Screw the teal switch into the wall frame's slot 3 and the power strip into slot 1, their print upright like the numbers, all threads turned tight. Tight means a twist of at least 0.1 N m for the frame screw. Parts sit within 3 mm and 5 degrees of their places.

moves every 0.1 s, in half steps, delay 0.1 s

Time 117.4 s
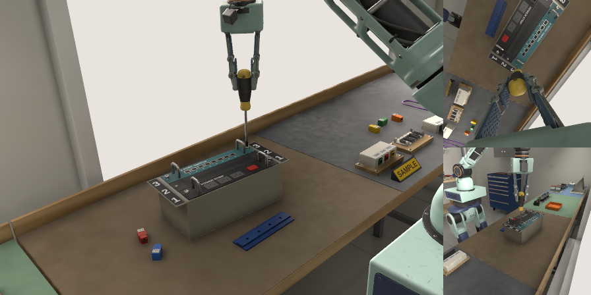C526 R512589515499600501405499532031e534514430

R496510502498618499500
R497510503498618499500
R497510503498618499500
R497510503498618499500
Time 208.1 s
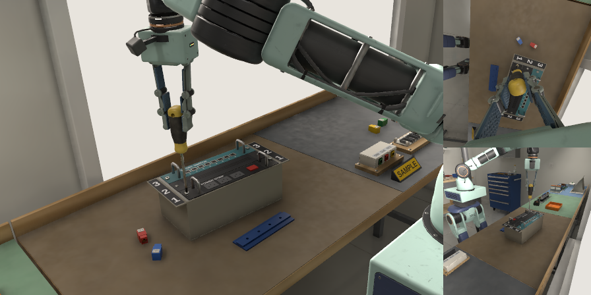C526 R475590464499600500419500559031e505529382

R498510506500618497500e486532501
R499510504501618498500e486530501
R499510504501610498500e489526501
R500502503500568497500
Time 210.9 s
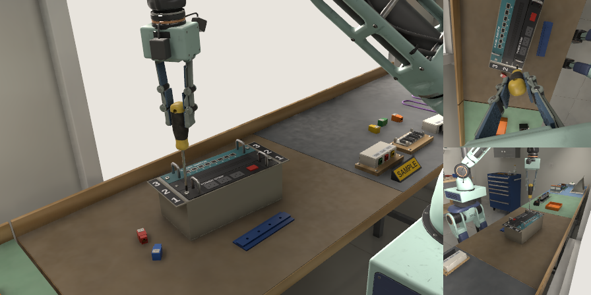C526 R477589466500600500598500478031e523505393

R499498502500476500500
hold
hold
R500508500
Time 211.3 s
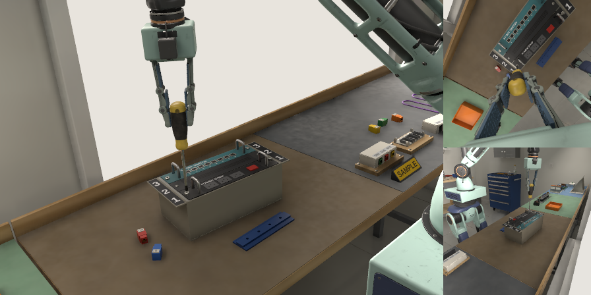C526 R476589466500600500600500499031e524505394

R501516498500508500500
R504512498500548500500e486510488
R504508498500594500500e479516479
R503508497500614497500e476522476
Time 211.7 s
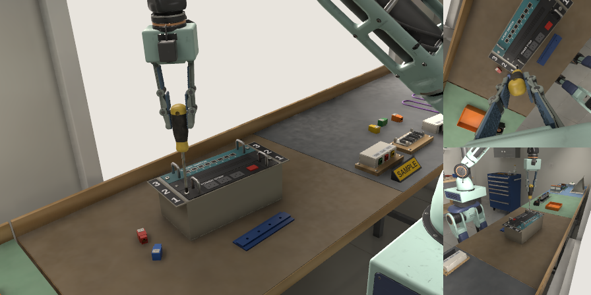C526 R477590466499600499593501464031e522506392

R502508494500618497500e476522476
R502508494501618498500e477522475
R502508494501618498500e476526476
R500508494500618497500e474530478
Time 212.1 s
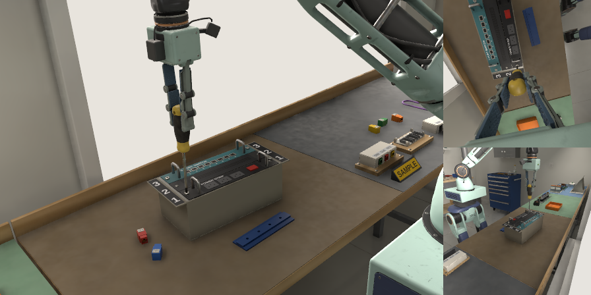C526 R478590465499600500542500409031e517510387

R498508496500618497500e474530481
R497508495500616497500e474530481
R497508495500616497500e476532482
R497510495500618497500e476534482
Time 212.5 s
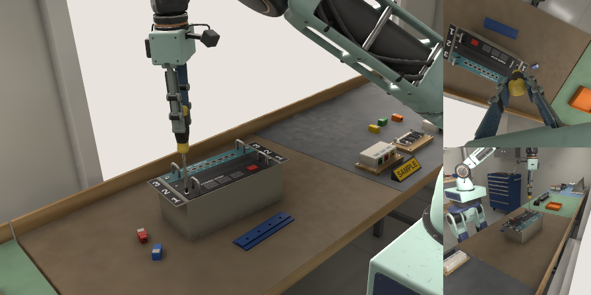C526 R477590464499600500448500415031e512516383

R495510496500620497500e476536485
R494510498500616497500e478536489
R493510499500616497500e478536492
R493510499500618497500e480536493
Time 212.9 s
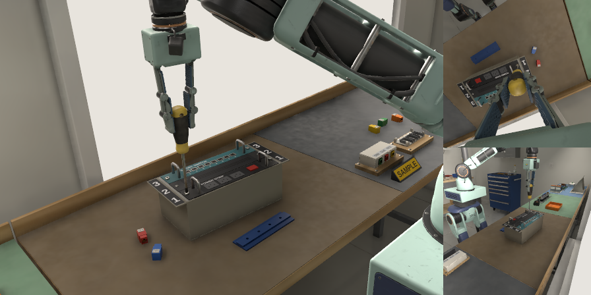C526 R476590464499600500403499475031e508523381

R494510500500618497500e481536494
R496510502501618498500e483534496
R495510503500618497500e484534500
R496510505500620497500e485534503
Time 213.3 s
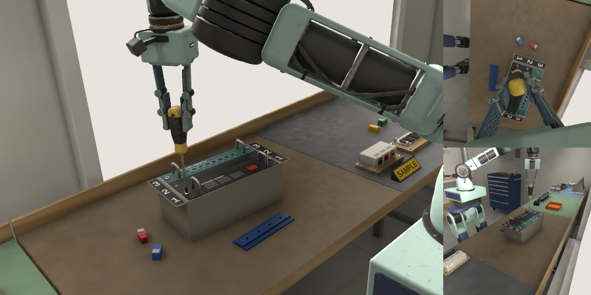C526 R475590464499600500426500567031e505529381

R498510506500620497500e486532501
R499510504501616498500e486530501
R499510504500610497500e490526499
R499502504500570497500e495516503
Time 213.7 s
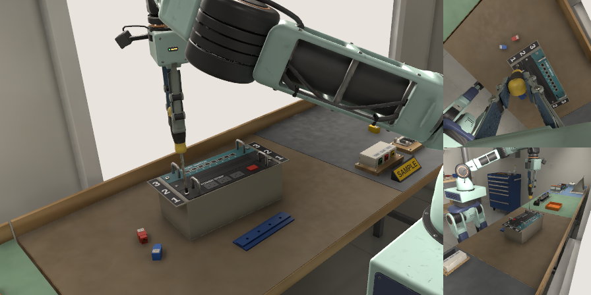C526 R475590465499600500493500600031e502534382

R499496502501518498500
R500494497501456498500
R501494496500408500500e508480494
R502498494499388502500
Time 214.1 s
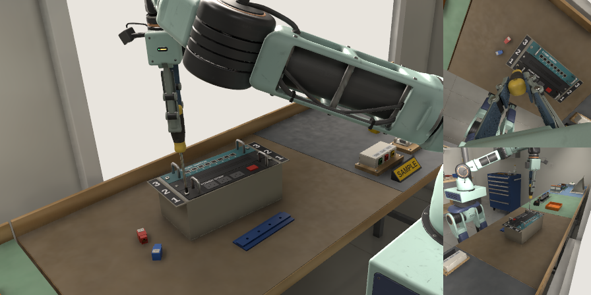C526 R475589465500600500478500597031e503533382

R502500494499386502500e511476494
R502498494500384500500
R502498494500384500500e514474496
R504498498500384500500
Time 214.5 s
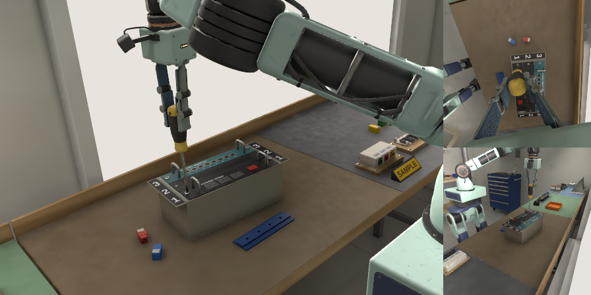C526 R475589464500600500417500555031e506527381

R506498500499384502500e516472500
R506498500499384502500
R506500500500384500500e517472502
R506500502500384500500
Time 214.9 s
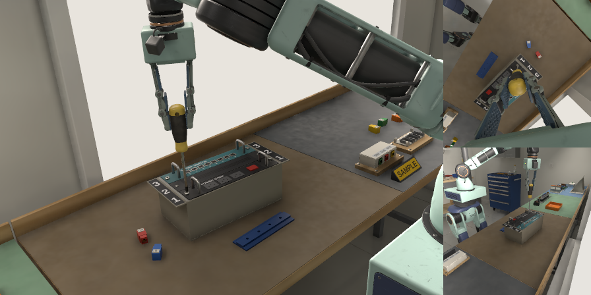C526 R476589464500600500404500471031e509521382

R504500501499384502500e519472509
R505498504499384502500
R503498505502384501500e521472513
R500498506502384501500
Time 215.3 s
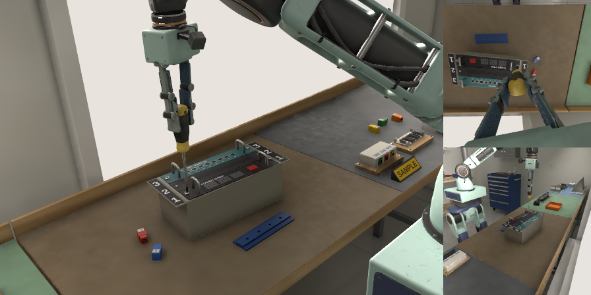C526 R477590464500600500461500408031e514514384

R499500504500382500500e520476517
R500498506500384500500
R499498504499384502500e520478520
R498498506499384502500
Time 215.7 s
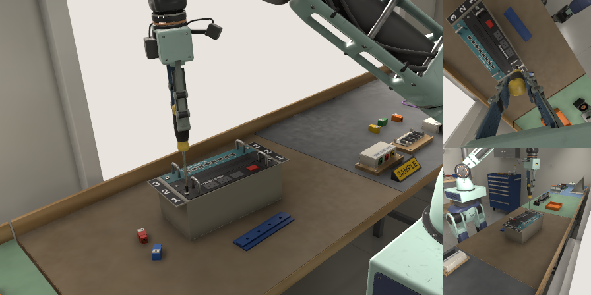C526 R477589466500600500556500417031e519509389

R496500505502384501500
R495500503502384501500e521482518
R496498502499394502500
R497498500499432502500
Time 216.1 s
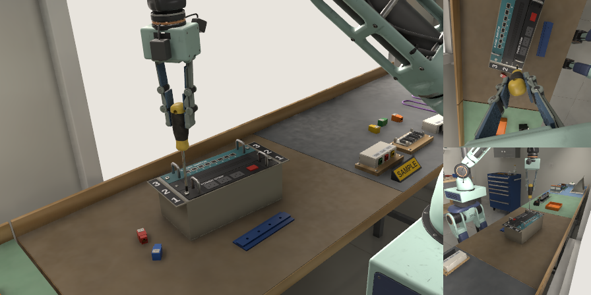C526 R477590466500600500598500478031e523505393

hold
hold
R500500500500500500500
hold
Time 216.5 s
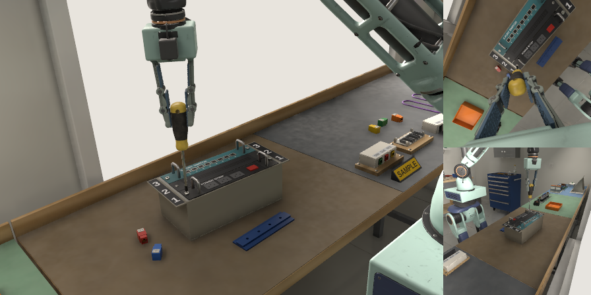C526 R476589466500600500600500498031e524504394

hold
R500506500
R500514500500508500500
R503512500501548498500e483514486
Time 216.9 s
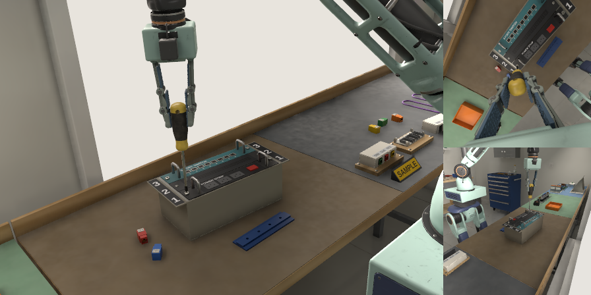C526 R476590466500600500600500498031e524505394

R504506498501592498500e477518478
R504508495501612498500
R504508495500614497500e476522476
R503508497500616497500e473526476
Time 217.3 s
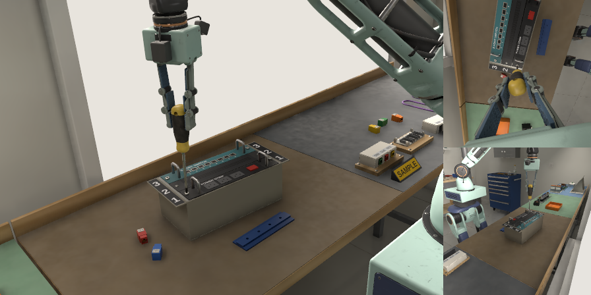C526 R477591466499600500570500428031e520508390

R500508494500616497500e476526476
R500508494500618497500e476528476
R500508494501616498500e476530476
R498508493500616497500e476530479
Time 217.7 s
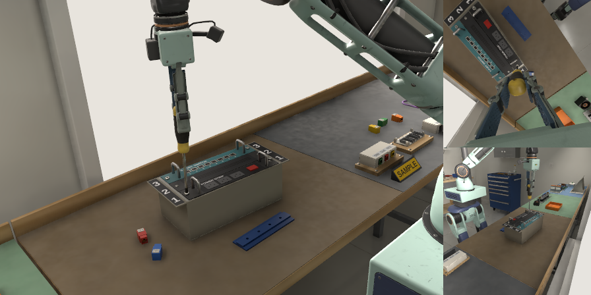C526 R478591465499600500501500400031e515513385

R497508495500616497500e476532482
R495508496500616497500e475534483
R495508496500616497500e478534486
R494508498501616498500e479534487
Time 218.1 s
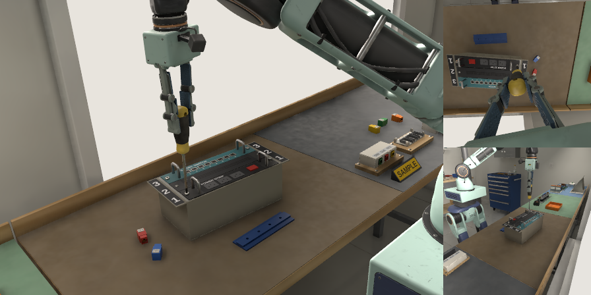C526 R477590464499600500418499443031e510519382

R494508498501614498500e479534490
R494508500500598497500e483530496
R496508502500580497500e485526495
R497510500501572498500e488522495
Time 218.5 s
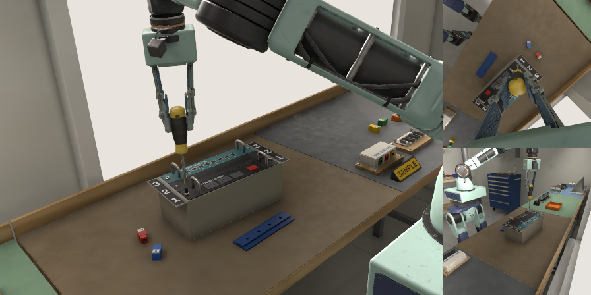C526 R476590464500600500401500512031e507525381

R497510500501570498500e488522495
R496510502501570498500e489522498
R497510503500570497500e489522501
R497510503498570499500e490522502
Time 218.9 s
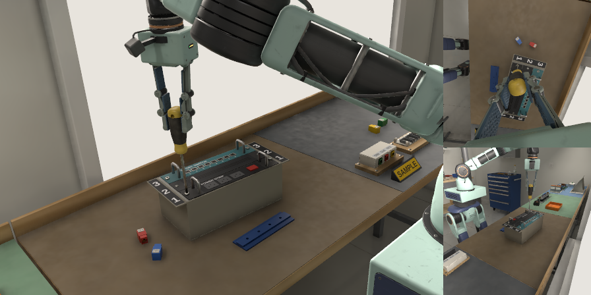C526 R475590464500600500420500560031e505529381

R499510504501570498500e490520499
R497510503501570498500e490520499
R497510503500570497500e492520501
R499510504500570497500e493520499
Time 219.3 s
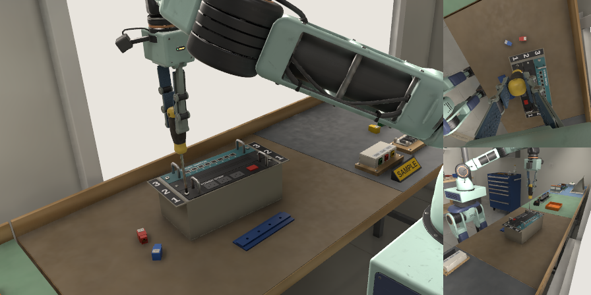C526 R475590465500600500454500589031e503532382

R500510503501568498500e492518501
R500510503501552498500e493516499
R500500500500484500500e501496498
R498500499
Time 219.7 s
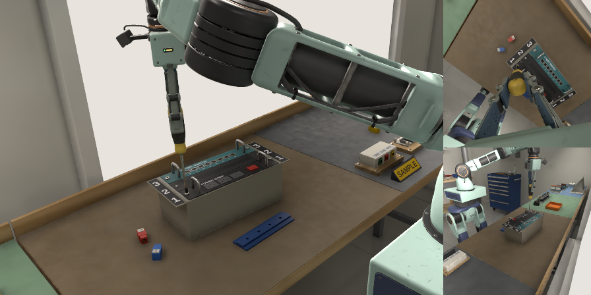C526 R475590465500600500483500598031e503533382

hold
hold
hold
R500492500
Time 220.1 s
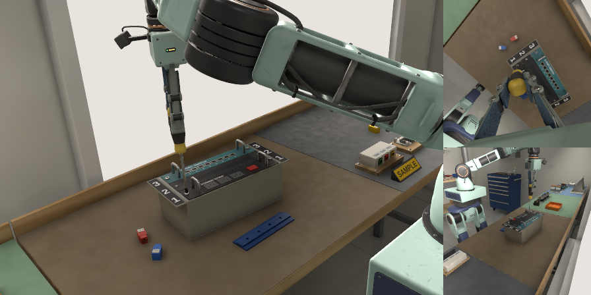C526 R474590465500600500477500597031e503533382

R500484500
R500482500
R502482501500496500500
R502474501500476500500
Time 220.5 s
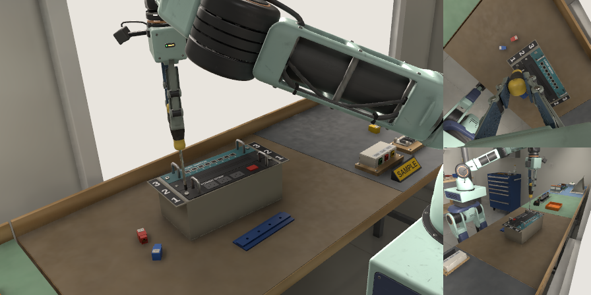C526 R474587465500600500476500597031e504531383

R505464504500452500500
R519466514500426500500e514472515
R536474526499406502500e518470519
R548486533499398502500e520468520
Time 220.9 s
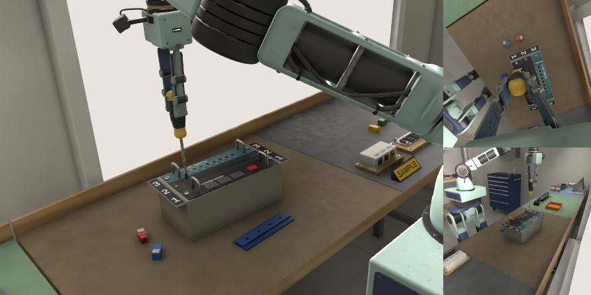C526 R479580468500600500430500572031e507525386

R554494536500398500500e520470520
R554500536502396501500e521468521
R554500536502394501500e526466522
R552498537500396500500e527466526
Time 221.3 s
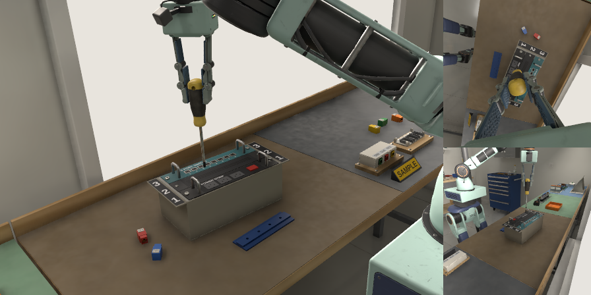C526 R489580475499600500401499512031e512518390

R552498537500396500500e529466530
R552500537502396501500e532466527
R554500536502394501500e533468529
R554498536500396500500e535470530
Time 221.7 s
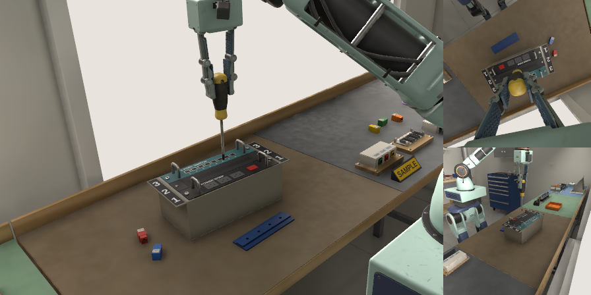C526 R502580483499600499428499431031e519510397

R555498537501396498500e536470531
R552498537502396501500e538472533
R554498536502396501500e539474534
R554500536502396501500e539476534
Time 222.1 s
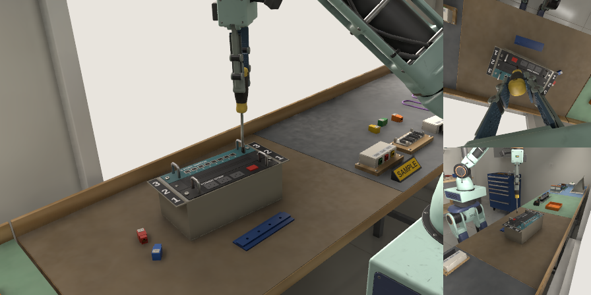C526 R512580490500600499489499401031e527504405

R554502536500394500500e539480534
R548510533500396500500e537484534
R539522528502402501500e532490527
R523530517502420501500e520494517
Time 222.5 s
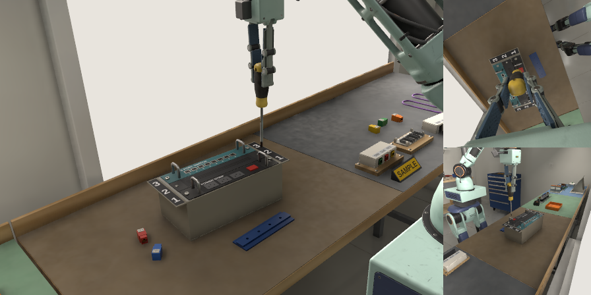C526 R525582498500600499569500427031e535501412

R509530505502444501500e509496508
R500518500501470498500e504498501
Re501500498
hold
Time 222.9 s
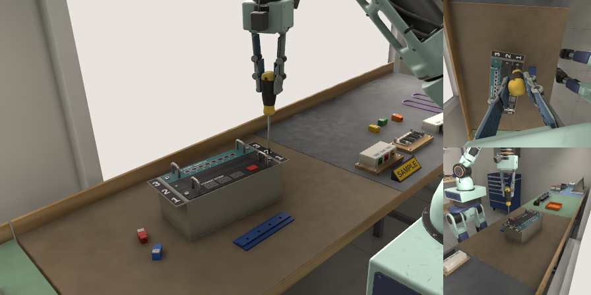C526 R526587499500600500586500448031e537501413

hold
hold
R500504500
R502506501
R502508501
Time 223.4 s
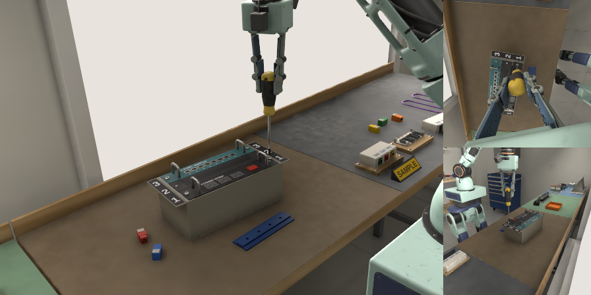C526 R526587499501600500585499448031e536501413

R502508501
R500508500
R500508500
R501510498
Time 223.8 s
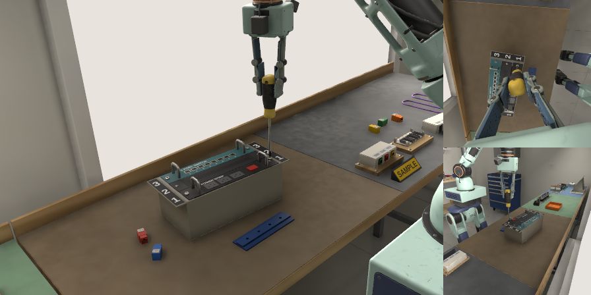C526 R526589499500600500585499448031e536501414

R500510500502500501500
R500500500500500500500
hold
hold
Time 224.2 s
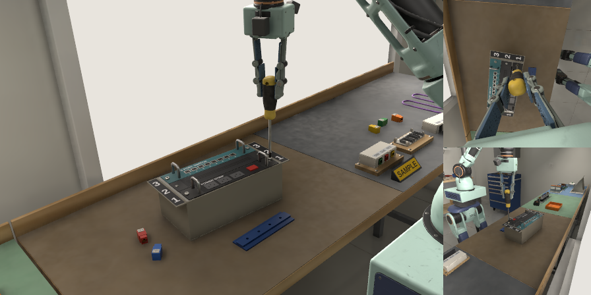C526 R526589499500600499585499448031e536501414

hold
hold
hold
R500504500
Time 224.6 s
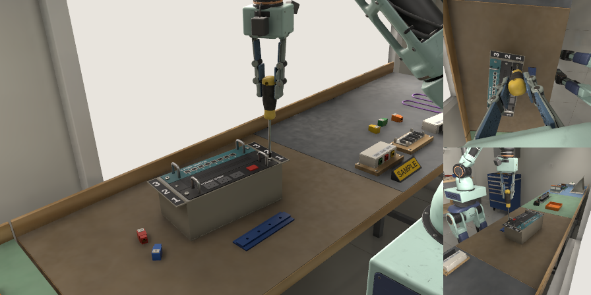C526 R526589499500600499585500448031e536501414

R500508500502508501500
R501508498500548500500
R503508497500592500500e474516488
R502508494501612498500e466520484
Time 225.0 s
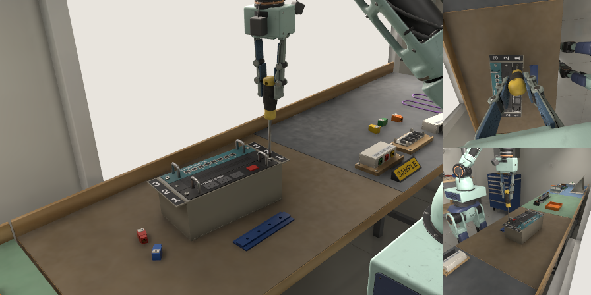C526 R527590499499600499562500422031e534502413

R501506493500616497500e465522486
R498506493500618497500
R498508493498618499500e464528487
R497508492498618499500e462532489
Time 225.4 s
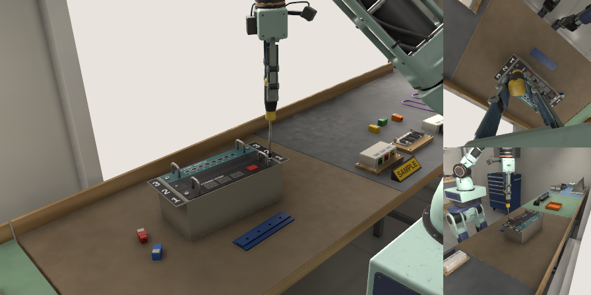C526 R527590497499600500480500402031e527507410

R495508493498618499500e462534491
R492508493498618499500e464536493
R492508493498618499500e466538497
R491508495498618499500e467538498
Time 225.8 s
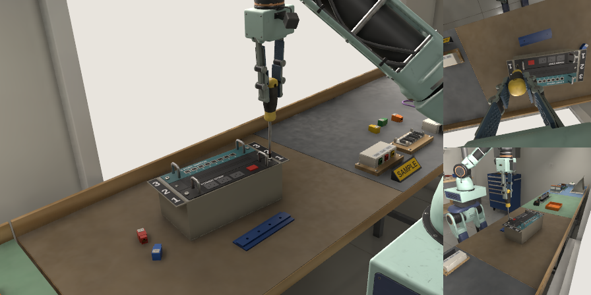C526 R526589496500600501412500453031e520514408

R491508498497618500500e470540504
R492508501497618500500e474540506
R492508501497616500500e475540508
R490508502498618499500e477540509
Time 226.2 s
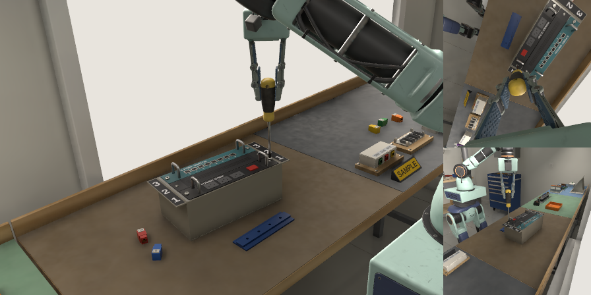C526 R524589496500600501412500548031e514522408

R492508503498618499500e481538510
R493508505497618500500e484538513
R496510505499618502500e485536514
R498510506500618500500e487534512
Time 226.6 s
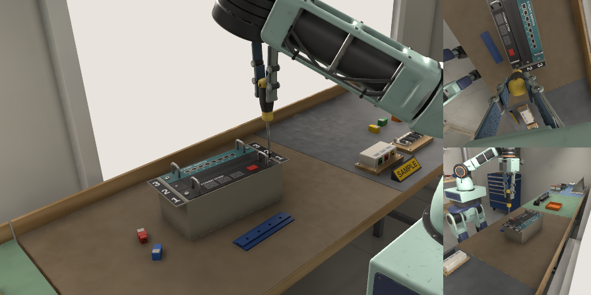C526 R523589497500600500470500596031e511529410

R498510506498618499500e488534514
R499510507497618500500e491532516
R502508507499610502500e494526513
R500502503500570500500
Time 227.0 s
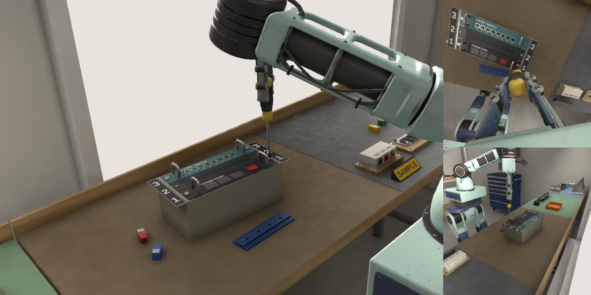C526 R524589499500600500553500585031e509535413

R497494500500518500500
R497492497500456500500
R497494495499408502500e507476492
R498498493500388503500
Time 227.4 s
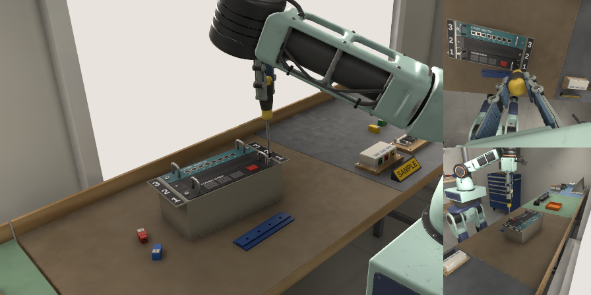C526 R523588498500600500520500598031e510533412

R498500493499384502500e509474489
R501498493500384500500
R502498494502384501500e512470489
R504498493500384503500
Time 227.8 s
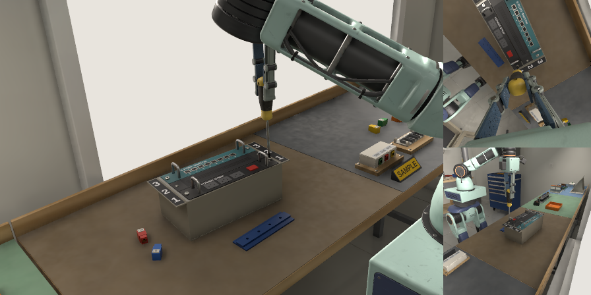C526 R523588497500600500438500578031e512526409

R505500494500384500500e517468493
R505498497500382500500e518468492
R505498497500384500500
R507498498502384501500e524464497
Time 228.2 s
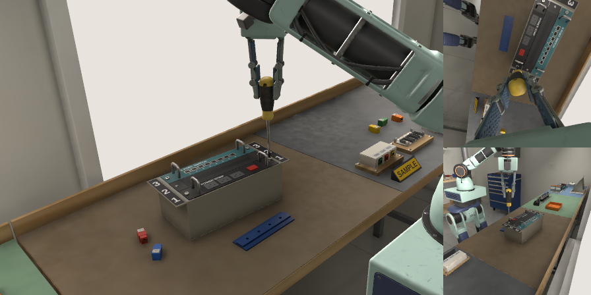C526 R524588496500600500400500502031e516518408

R508500499502384501500
R507500501500382500500e529466504
R506498505500384500500
R505498507500384500500e531470511
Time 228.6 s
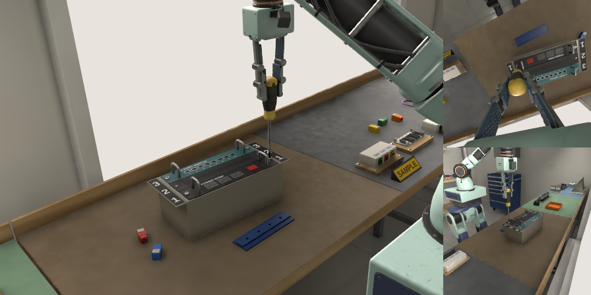C526 R526589496500600500427500431031e523511408

R505498507500384500500e529474509
R503500505500384500500e531474511
R502500507500384503500
R501498508500384503500e532478512
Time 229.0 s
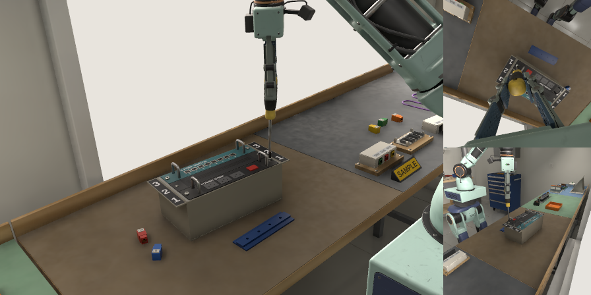C526 R527589498500600500517500401031e530505411

R499498507502384501500
R495500506502384501500
R496498505500394500500e525486511
R497498503500432500500
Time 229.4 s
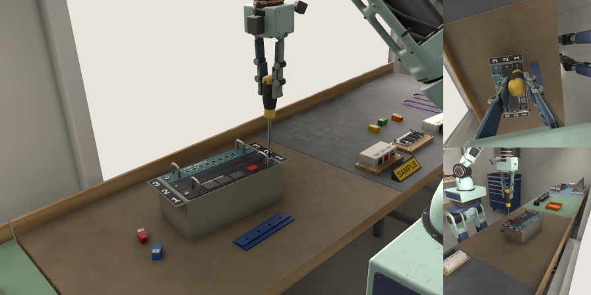C526 R526588499500600500583500444031e536501414

hold
hold
hold
R502508501500500500500
R502514501500508500500
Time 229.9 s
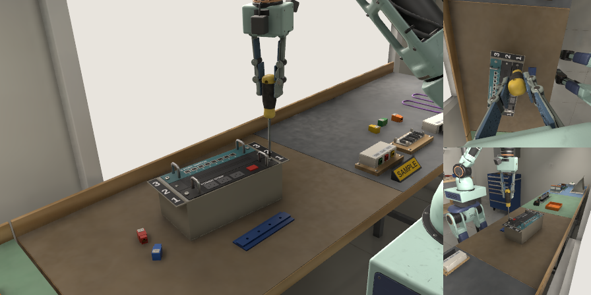C526 R526589499500600500585500448031e537501414

R504512498500548500500
R504506495500592500500e475514489
R504506493500614500500
R501506493500616497500e462524486
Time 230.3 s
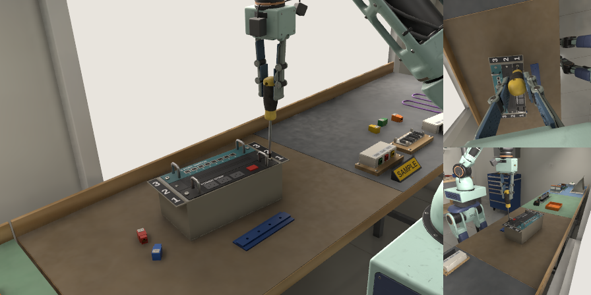C526 R527590499499600500553500415031e533503412

R498506493498618499500
R498508493498618499500e462530489
R497508492498618499500e461532487
R494508492498618499500e462534489
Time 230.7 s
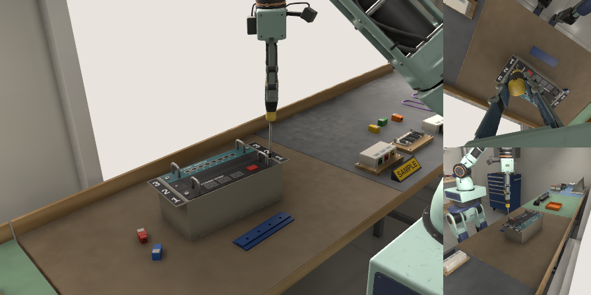C526 R527590497499600500459500409031e525508409

R492508493498618499500e464536493
R491508495498618499500e467536495
R491508498498618499500e467538498
R491508498498618499500e469540499
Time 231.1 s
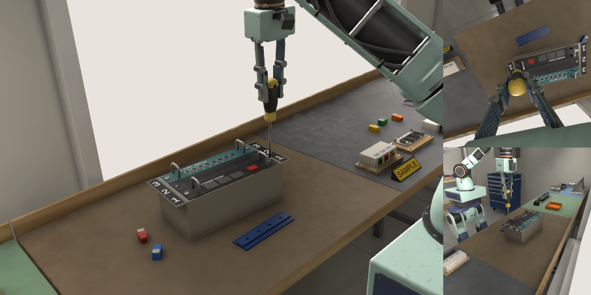C526 R525590496500600500404500473031e518516408

R492508501498618499500e472540502
R492508501498618499500e475540505
R492508503498618499500e476540506
R493510505498618499500e479540506
